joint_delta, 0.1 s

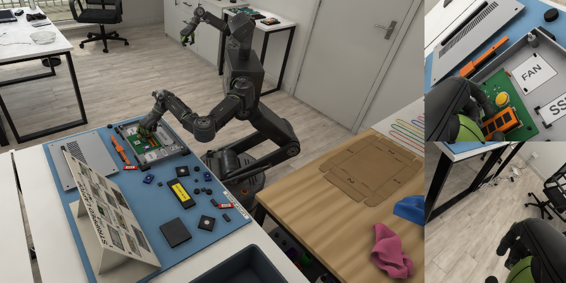R joints 93 106 -66 103 119 -87 -37, 304 -478 206, 0 0 -100, 76 64 0, 17, tips 17 24 107, 17 70 108, 7 43 74, -10 40 66, -21 39 59. L joints 78 53 -82 112 46 -90 88, 509 257 30, -1 0 -100, -87 -49 0, 10, tips 18 -29 106, 18 -64 108, 7 -45 65, -10 -42 58, -22 -41 53. Torso joints 256. Base. Camera 333 1417 954, -10 -76 -64, -99 7 7

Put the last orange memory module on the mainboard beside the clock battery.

R500500500500500500500501t500500501i501499500m500500499r500500499l501500499 L492507498504490516496490t500498499i501504498m500500500r500500500l500500500 B500500500
